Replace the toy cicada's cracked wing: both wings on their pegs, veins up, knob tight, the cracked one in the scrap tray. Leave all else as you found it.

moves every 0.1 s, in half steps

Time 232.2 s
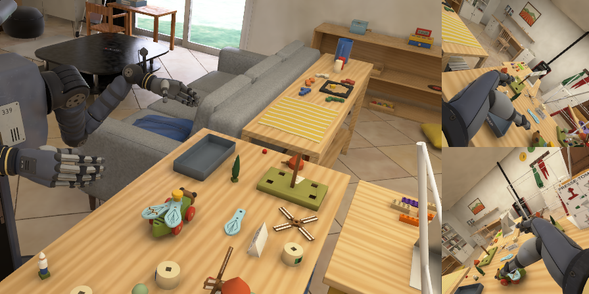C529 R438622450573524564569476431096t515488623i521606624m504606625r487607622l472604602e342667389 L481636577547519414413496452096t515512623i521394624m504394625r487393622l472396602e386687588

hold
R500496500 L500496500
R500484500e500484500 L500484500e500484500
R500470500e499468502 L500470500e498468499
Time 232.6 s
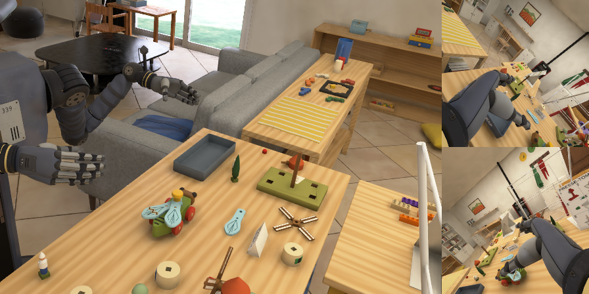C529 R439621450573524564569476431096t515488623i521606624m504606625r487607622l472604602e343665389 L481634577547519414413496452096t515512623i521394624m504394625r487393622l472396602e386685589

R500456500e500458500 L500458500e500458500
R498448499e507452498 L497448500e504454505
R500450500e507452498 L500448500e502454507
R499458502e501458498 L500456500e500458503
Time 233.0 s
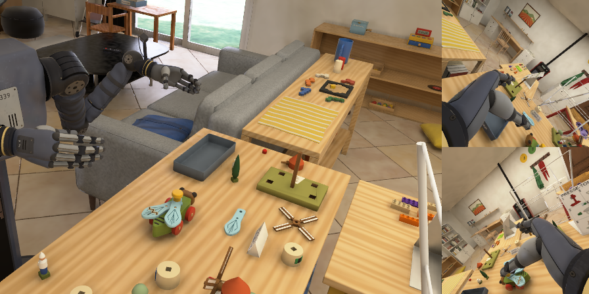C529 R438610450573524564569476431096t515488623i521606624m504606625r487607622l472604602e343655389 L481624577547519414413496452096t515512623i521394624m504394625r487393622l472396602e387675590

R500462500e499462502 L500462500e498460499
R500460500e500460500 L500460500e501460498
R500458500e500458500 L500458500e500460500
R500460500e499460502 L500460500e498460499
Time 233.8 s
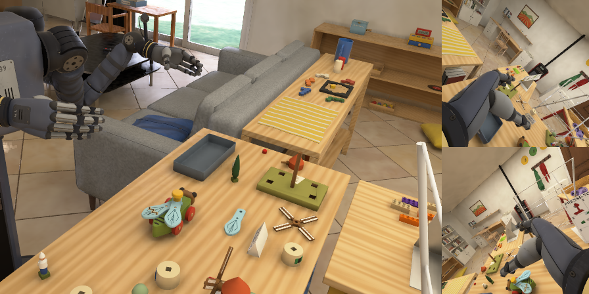C529 R439593450573524564569476431096t515488623i521606624m504606625r487607622l472604602e343638389 L481607577547519414413496452096t515512623i521394624m504394625r487393622l472396602e386658589

hold
hold
hold
hold
B500500501
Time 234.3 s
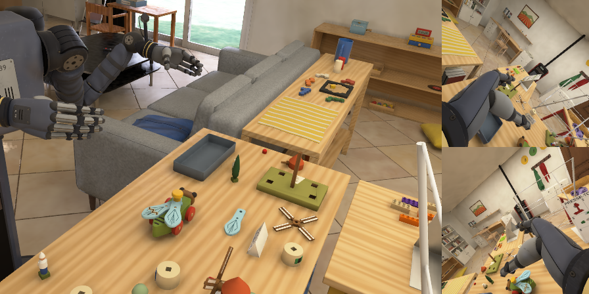C529 R439594450573524564569476431096t515488623i521606624m504606625r487607622l472604602e342638390 L481607577547519414413496452096t515512623i521394624m504394625r487393622l472396602e386658588

L498498499 B500500509
B500500524
L500500503 B500500541
L499500504 B500500555
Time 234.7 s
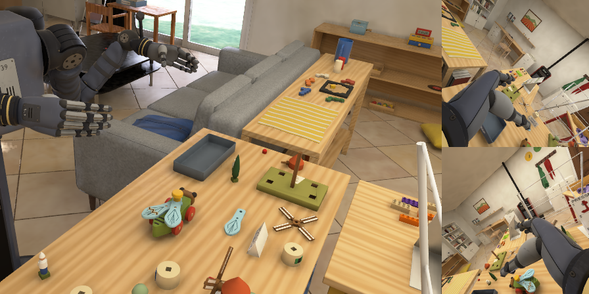C529 R441594454570524568572476434096t515488623i521606624m504606625r487607622l472604602e350638389 L478607583551519416415496448096t515512623i521394624m504394625r487393622l472396602e381658591

L499500504 B500500564
R500500503 B500500568
B500500566
B500500561
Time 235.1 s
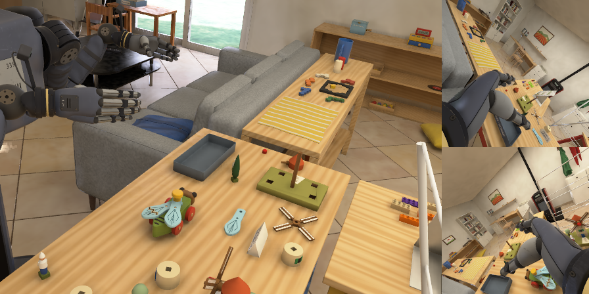C529 R451594476553524581584476452096t515488623i521606624m504606625r487607622l472604602e374638392 L459607610568519429428496430096t515512623i521394624m504394625r487393622l472396602e364658595

B500500551
B500500538
R500498497 B500500521
hold
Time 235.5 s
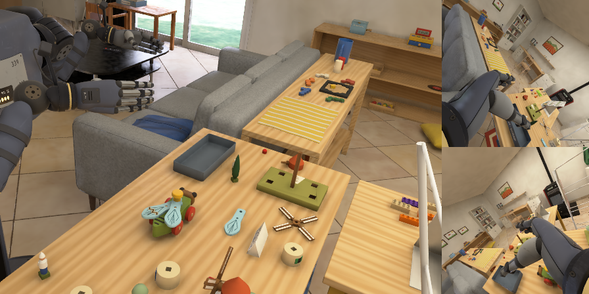C529 R454594488543524587589476462096t515488623i521606624m504606625r487607622l472604602e388638396 L446607622576519437437496423096t515512623i521394624m504394625r487393622l472396602e354658597

R499500494 L501498496
hold
L501500498
hold
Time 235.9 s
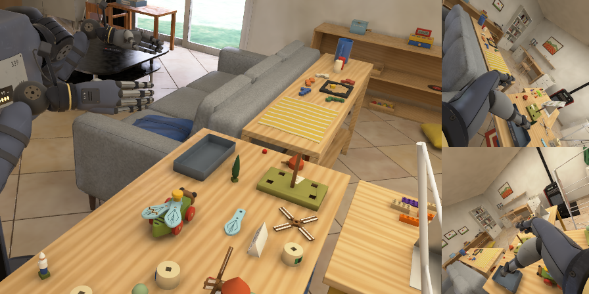C529 R454594488543524587589476462096t515488623i521606624m504606625r487607622l472604602e388638396 L446607622576519438437496422096t515512623i521394624m504394625r487393622l472396602e354658597

hold
hold
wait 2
Li498500500m500512501r500507501l500501500
Li496500500m500543488r500533498l502518507
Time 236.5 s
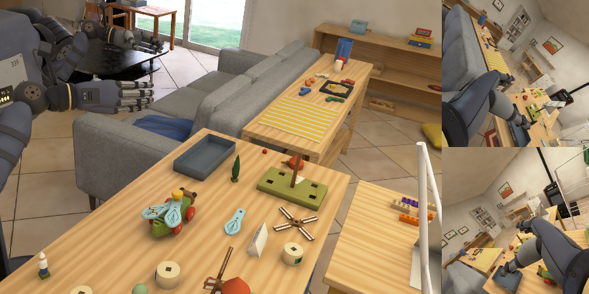C529 R454594488543524587589476462096t515488623i521606624m504606625r487607622l472604602e388638396 L446607622576519438437496422096t515512623i521394624m504396626r487395622l472396602e354658597

Li495500500m501558464r502561474l505549500
Lm502544455r502555453l507562474
Li498500500m502520465r504531452l505544455
Lm501505485r502507473l503515461
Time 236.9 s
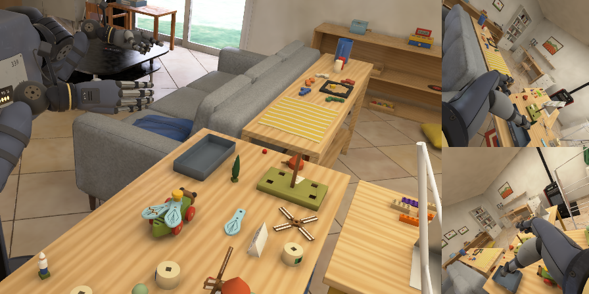C529 R454594488543524587589476462096t515488623i521606624m504606625r487607622l472604602e388638396 L446607622576519438437496422072t515512623i516396624m506455582r490459579l478461581e354658597

Lm500502493l501500480
Lm500500495r500500494
Ll501500496
Ri501500500r500494501l500499500
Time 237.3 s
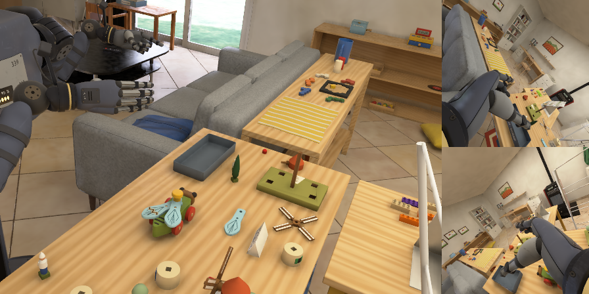C529 R454594488543524587589476462096t515488623i521606624m504606625r487607622l472604602e388638396 L446607622576519438437496422072t515512623i516395624m506456574r490460567l479461561e354658597

Ri502500500m501500500r500467498l502482507
Rm502500500r502438474l505451500
Ri502500500m502500500r502445453l507438474
Rr503469452l505456455
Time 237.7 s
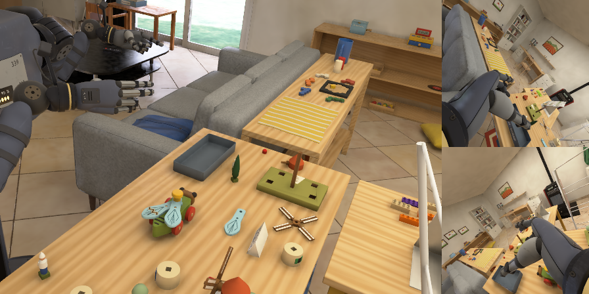C529 R454594488543524587589476462096t515488623i523605624m506606625r489546598l476555602e388638396 L446607622576519438437496422072t515512623i516395624m506456574r490460566l479461559e354658597

Rl503484459
Rr500499491l500499479
Rr500500498
R507510500498502503500t500507501i500490501m500492500r500501496l501500498 L506504489500502500500t500493502i500507502
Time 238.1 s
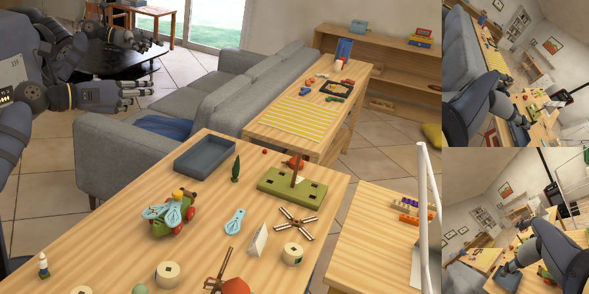C529 R454594488543524587589476462096t515488623i524605624m506606625r490540570l478538561e388638396 L446607622576519438437496422072t515512623i516395624m506456574r490460566l479461559e354658597

R520528503493506510500t500512501i500485501m500488500 L516514469503508500500t500488501i500511501
R535548507486510515500t500512501i500487500m500488500 L530524447506514502500t500489501i500512501
R548562509481514521500t500513500i500489500m500488500 L541532430509520502500t500490499i500512495
R554570511479516524500t500512500i500488500m500488500 L546536420509522502500t500491495i500512488
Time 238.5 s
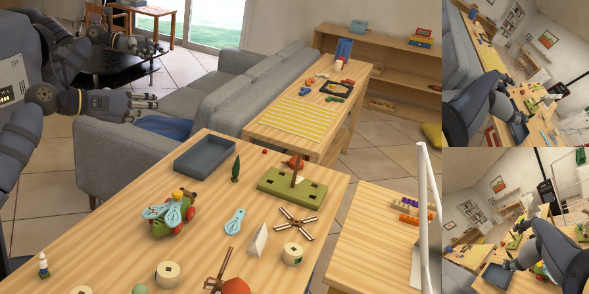C529 R461604489546536581589482458074t515502624i524589625m506592625r490540567l479539560e392638400 L452612611569522431430499429052t515499624i516409625m506456574r490460566l479461559e356660594

R554572511478516526500t500513500i500487500m500488500e543490530 L548538418507524500500t500489488i500506492
R551570509478516526500t500512500i500489500m500488500e541486532 L546538417509524502500t500496493i500503493
R548566509478516526500t500510500i500495500m500493500e542486537 L546538417509524502500t499498494i499501497
R546564510478518526500t500503500i500497500m500495500e542488540 L546540417509524502500t500499499i500502499
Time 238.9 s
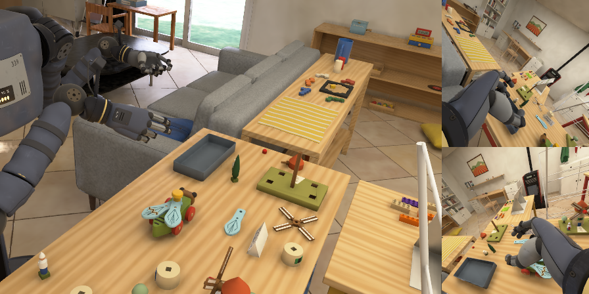C529 R473620490546557568586491449045t515516624i524575625m506578625r490540567l479539560e401636407 L462621592556527421418502443039t515491616i515418614m506456574r490460566l479461559e360663591

R544564508478518526500t500502500i500499500m500497500e541488542 L545540418510524500500t499498497i500500499
R541562509479516524500t500504499i500496499m500497499r500500499l500501499e538486542 L545540418510524500500t500499498
R538558506479516524500t500501500i499500500m500498500 L546542417509526502500
R536554505478516526500t500505499i500498499m500497499 L546542417510526503500
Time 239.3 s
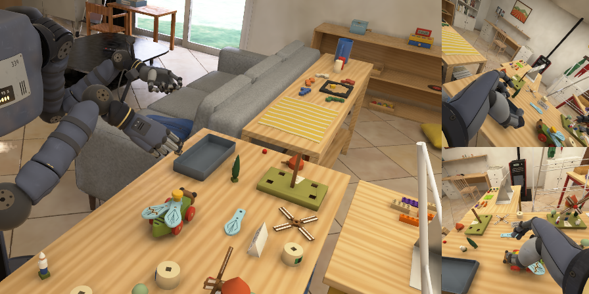C529 R482634491541575551580498439039t515520624i524573625m506574625r490540566l479539559e409633416 L471630574540533414409505460037t515489613i515418613m506456574r490460566l479461559e368666590

R531550506478516526500t500499500i500502500m500500501 L545544418510526503500
R526546505478516526500l500500501 L544546420509526502500
R523542503479516524500i500502501 L544546420510526500500
R516538499477516523500 L542548419512526501500e558506497
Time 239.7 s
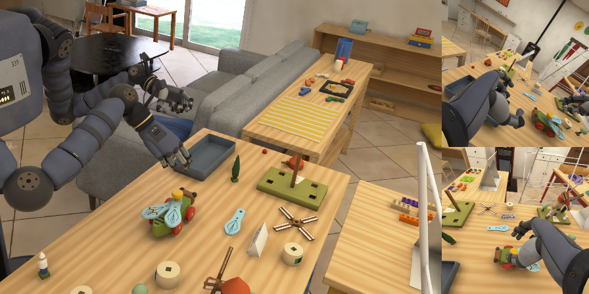C529 R488645492530589533572502430040t515520624i524574625m506574626r490540566l478539560e416630428 L480640555522539411402507479037t515489613i515418613m506456574r490460566l479461559e378667591

R508532499478516526500e528470546 L542550419512526501500e563504493
R504526498478516526500e528458542 L541552420512528501500e565500494
R502524497479516524500e528454539 L541554423512530501500e568498494
R500526497479516524500e524456541 L538558424512530501500e568496489
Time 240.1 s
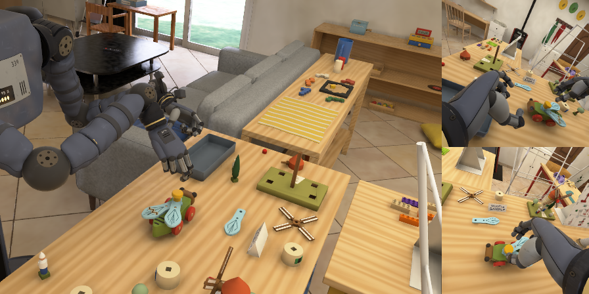C529 R489652490515598515562502422040t515519624i524575626m506575626r490540566l478539560e422622437 L488652538501547412400506502037t515489613i515418613m506456574r490460566l479461559e392667590

R501530496479516524500e522460547 L536562427513532503500e569494485
R501534496481514521500e516468545 L533564430513532503500
R501538498486510515500e509478532 L532564431513532503500
R500532500494504508500e505488516 L531564430512532501500
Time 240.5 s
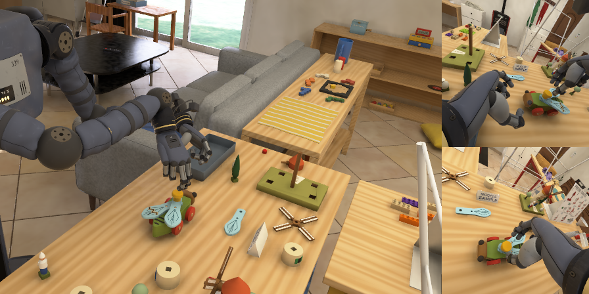C529 R489660489501600501553500415040t515519624i524575626m506575626r490540566l478539560e426615446 L495666522479555419404503527037t515489613i515418613m506456574r490460566l479461559e407666585

R498516499 L527564428512530501500
R500502497500500500500 L518556433510524500500
L502542448506514499500
L493526470503504500500
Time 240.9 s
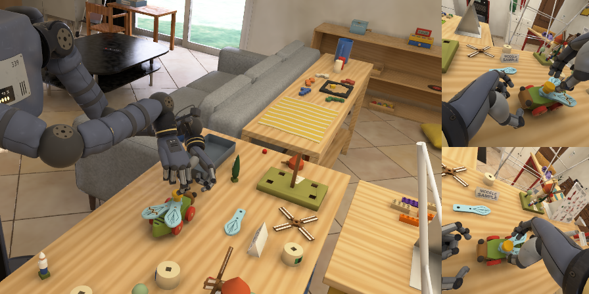C529 R489662489500600500553500415040t515519624i524575626m506575626r490540566l478539560e426614446 L498679508465560428410501544037t515489613i515418613m506456574r490460566l479461559e418664577

L494512488
R499500502
hold
L500498500
